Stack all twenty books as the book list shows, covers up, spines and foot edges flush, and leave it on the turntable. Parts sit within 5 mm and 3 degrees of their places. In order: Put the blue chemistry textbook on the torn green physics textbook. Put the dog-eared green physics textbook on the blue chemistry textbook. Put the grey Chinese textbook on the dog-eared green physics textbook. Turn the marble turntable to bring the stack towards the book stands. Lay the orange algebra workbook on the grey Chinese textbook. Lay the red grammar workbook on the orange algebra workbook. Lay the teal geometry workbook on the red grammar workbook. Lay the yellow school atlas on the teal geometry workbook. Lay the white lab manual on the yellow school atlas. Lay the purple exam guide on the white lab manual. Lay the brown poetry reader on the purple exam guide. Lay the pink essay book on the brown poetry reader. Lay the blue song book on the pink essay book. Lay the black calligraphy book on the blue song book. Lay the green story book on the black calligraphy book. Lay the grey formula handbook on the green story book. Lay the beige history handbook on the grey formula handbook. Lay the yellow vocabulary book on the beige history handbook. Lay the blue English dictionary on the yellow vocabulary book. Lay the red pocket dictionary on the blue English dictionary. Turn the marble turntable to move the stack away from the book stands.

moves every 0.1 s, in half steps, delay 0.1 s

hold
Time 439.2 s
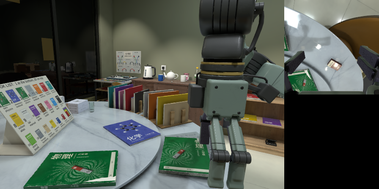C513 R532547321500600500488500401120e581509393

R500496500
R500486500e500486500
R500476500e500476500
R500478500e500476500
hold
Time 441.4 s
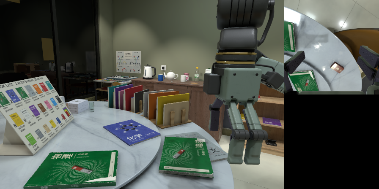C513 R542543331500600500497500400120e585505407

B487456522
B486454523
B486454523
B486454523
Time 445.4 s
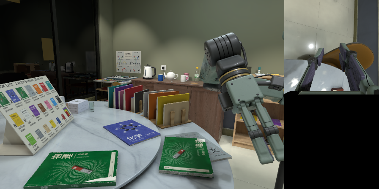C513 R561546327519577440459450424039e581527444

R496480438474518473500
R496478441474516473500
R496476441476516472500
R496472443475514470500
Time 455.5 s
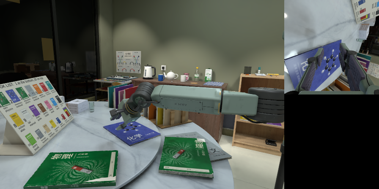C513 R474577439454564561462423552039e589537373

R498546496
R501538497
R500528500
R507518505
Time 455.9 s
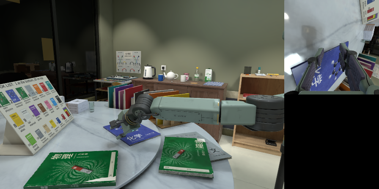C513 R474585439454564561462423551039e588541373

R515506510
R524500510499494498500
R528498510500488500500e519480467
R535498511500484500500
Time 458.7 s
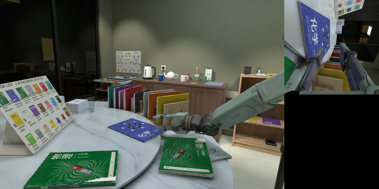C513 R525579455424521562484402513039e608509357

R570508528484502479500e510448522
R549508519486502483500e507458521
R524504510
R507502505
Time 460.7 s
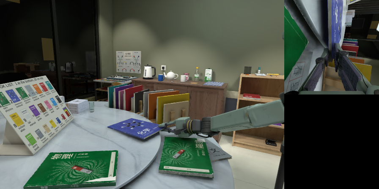C513 R530591468429527564480404518011e603531355

R502484499510500510500
R502488499507500508500
R502494499504500503500
hold
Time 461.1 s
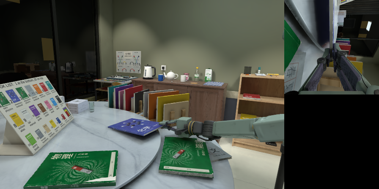C513 R530588468427516566488401511006e606541351

R500498500
hold
R500496500501500502500
R500474500506500506500e503506494
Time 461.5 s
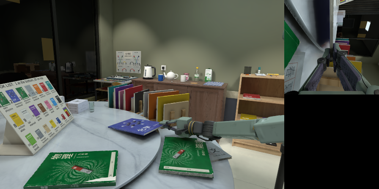C513 R530588468427516566488401511006e607541351

R497452495511498512500e514512488
R481446474509488509500e515492485
R462454446504476503500
R448462428499468498500
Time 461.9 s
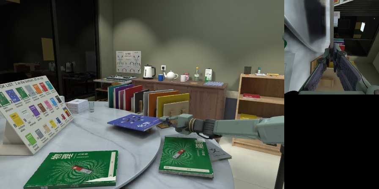C513 R529581466424510565492400505006e608541350

R443470424497468495500e504440503
R437474421498464492500e499434507
R435474421496464493500e496436514
R433476422496464493500e493442520
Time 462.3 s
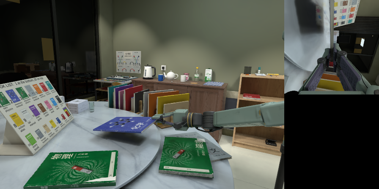C513 R517574451412515545485401504006e609527350

R430476424495466491500e491442525
R428474425495466491500e488448529
R426474426494464494500e485470526
R424474427494464494500e480494522
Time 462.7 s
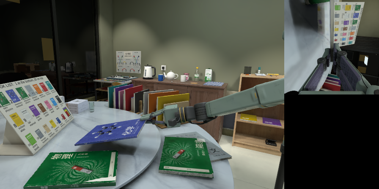C513 R503569435405524521476403502006e607515355

R427478432496468493500e480516513
R436482441496474493500e482516512
R455490458496480497500e482508517
R476496477
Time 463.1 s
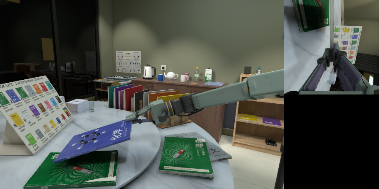C513 R488565421405531498470405498006e603514359

R492498493498496501500
R500500500498500501500
R501498502
R499500498497500504500
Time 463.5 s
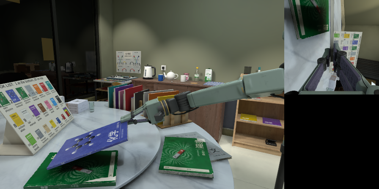C513 R485565418405531493469405497006e602514361

R484504479
R468508462
R463516456
R468522462497498504500
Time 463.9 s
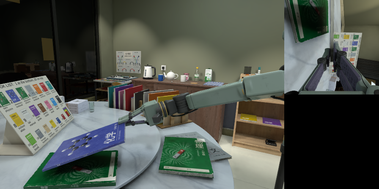C513 R482566414405531493469405497006e602516360

R481526478
R493528490500500500534
R499524498501500493500e495496507
R502522499500500487500
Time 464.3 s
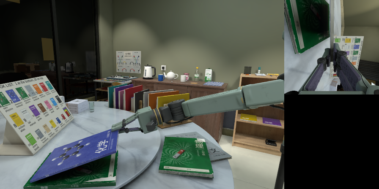C513 R477571409405530492470405498008e601521359

R501522502501500481500
R502526499501500477500
R502528499502500474500
R503528501501500472500e492482518
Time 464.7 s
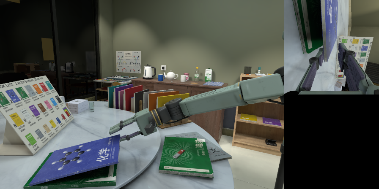C513 R477576409409542493458409497038e600517362

R502528499502500474500e491494514
R503530501502500474500e490496515
R503528501502500474500e489504513
R503526501502500474500e490510510
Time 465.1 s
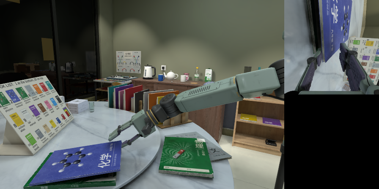C513 R478582409419558493442419496040e598515366

R504524498502500478500e488510511
R503518501500500484500e490508510
R502510499500500491500e496504505
R503502501
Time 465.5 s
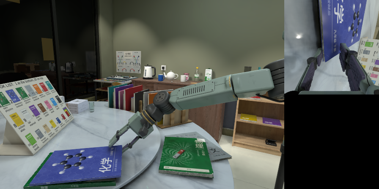C513 R478587409429570494430429495040e595517368

R518500499
R535498502
R544500501
R542500498
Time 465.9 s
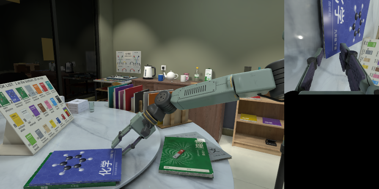C513 R482587409430571494429429495040e597515366

R528498467
R513492432e536512453
R506490410
R503492412
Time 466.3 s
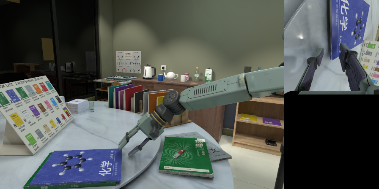C513 R488586403430571494429429495040e603515360

R488492443
R471496475
R461500499
R462500498
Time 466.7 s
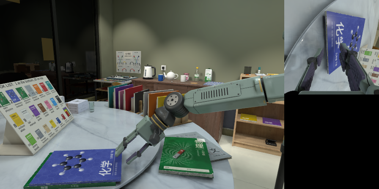C513 R486585391430571494429429495040e607517355

R470500498e481504519
R477500499500500500500
R487498500
R498498501
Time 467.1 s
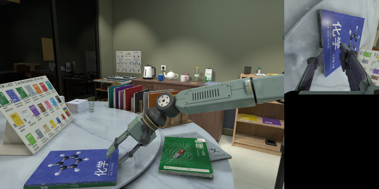C513 R479585390430571494429430495040e602518359

R520492503
R538486511499500503500
R534472538499500512500
R518460567498500522500
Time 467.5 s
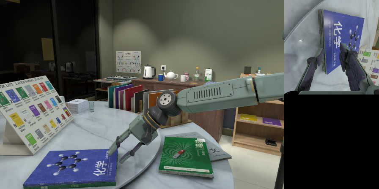C513 R482584391430571494429429495040e604517357

R505454586498500526500
R504450591499500528500e485500515
R503454582498500526500e483504516
R502460572498502522500e483504516
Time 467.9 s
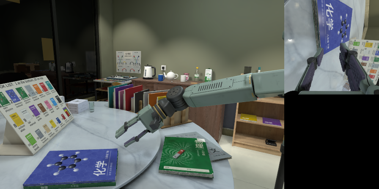C513 R485575407419558493442418496040e604515358

R501478545500500513500e488504511
R500490516e494502506
hold
R500500500
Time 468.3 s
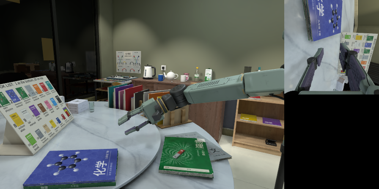C513 R485569417413549493451413496040e602516361

R500502500498504501497
R507504496497514499500
R516506491496526497500
R523504488498536496500
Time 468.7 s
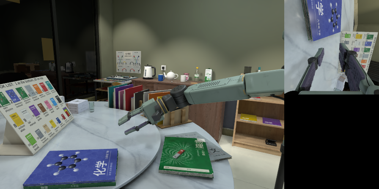C513 R486570417413549496451413499037e603516359

R523506488498540496500
R523510488497540495500
R522510490495540496500
R522508490496540497500
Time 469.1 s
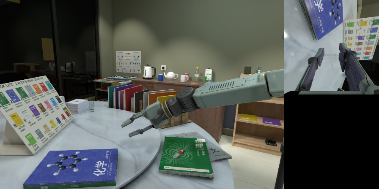C513 R490571414416551517450414514037e611512353

R520508491498538496500
R514504492499528498500
R509500495499518498500
R507500496499512498500e497470524
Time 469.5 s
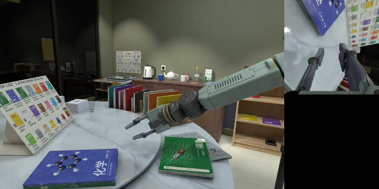C513 R494572413424553537455415528037e615498358

R505498497500510500500e501492506
R506504494499510498500e504502495
R507506496499510498500e501504497
R507504496499512498500e501502497
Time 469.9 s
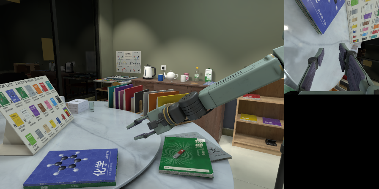C513 R496573412428554543457416532037e615495360

R512504493497522499500e501508493
R516506491496532497500e500516487
R519510490495538496500e497530481
R520510491497540495500e493540479
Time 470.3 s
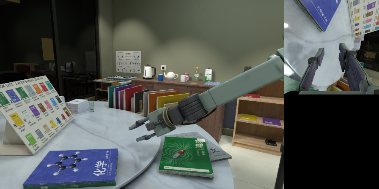C513 R498574410435555552461417540037e615496359

R520510491498540496500e493546479
R520508491498540496500e489554479
R519510490496540497500e486558483
R518508491496538497500e482558487
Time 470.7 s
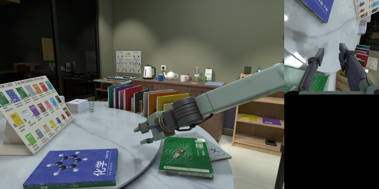C513 R502576409454558567472419551037e613506354

R519508492496538497500e477548499
R519508492498540496500
R520508494498540496500
R518508495498540496500
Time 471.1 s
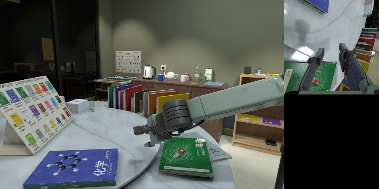C513 R506577407474561575485421559037e609516354

R518508495495538496500
R518508495495538496500
R519508497496538497500
R519510497496538497500
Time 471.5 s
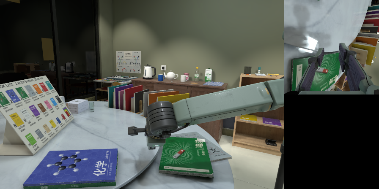C513 R510579405497563577500423563037e601522360

R514508497496532497500
R511508499498526496500
R507506501499516498500
hold
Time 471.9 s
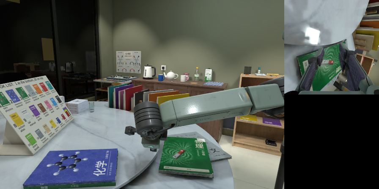C513 R513581404516564575513424563037e593528368

hold
hold
R501524497500498500500
R506548494
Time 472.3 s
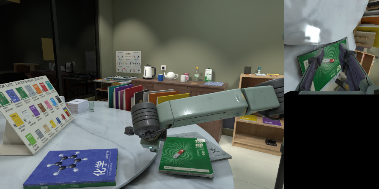C513 R514581404518565574515424563037e592529369

R506556494
R503548496500498500500
R499538498
R502530499
